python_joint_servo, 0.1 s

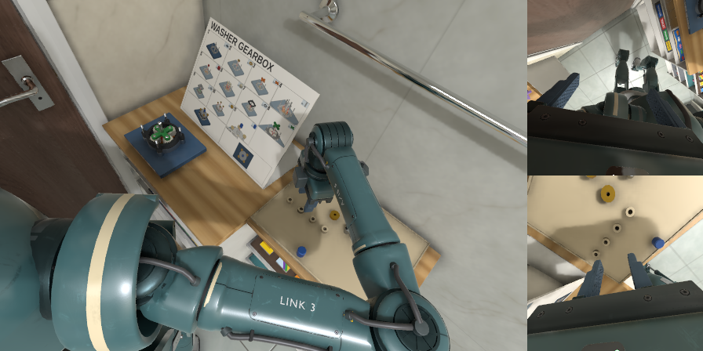R joints 98 107 -97 117 -92 91 -88, 278 -496 109, 1 1 -100, -99 -14 -1, 41. L joints 167 54 -110 109 -33 116 -119, 240 243 453, 0 0 -100, 0 -100 0, 110. Torso joints 370. Base. Camera -56 -344 679, 57 -7 -82, -2 -100 8
right.servo_j([1.704, 1.871, -1.701, 2.047, -1.602, 1.580, -1.529])
right.gripper.move(0.041)
left.servo_j([2.907, 0.938, -1.924, 1.902, -0.572, 2.018, -2.079])
left.gripper.move(0.110)
torso.move(0.370)
base.move(0.000, 0.000, 0.000)

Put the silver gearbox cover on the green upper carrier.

right.servo_j([1.732, 1.930, -1.737, 1.917, -1.623, 1.571, -1.735])
left.servo_j([2.906, 0.943, -1.925, 1.913, -0.575, 2.011, -2.077])
torso.move(0.373)
